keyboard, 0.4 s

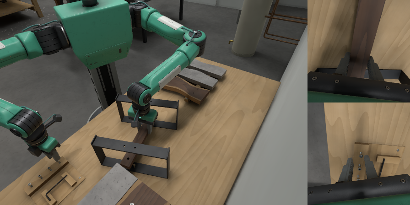R -435 653 392, 0 100 0, 93 0 -38, 26. L -77 662 520, 0 100 0, -93 0 37, 39. Base. Camera 1471, -4 69 72, 100 5 0

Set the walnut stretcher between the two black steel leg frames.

L> a5 f4 w1 q8 x39
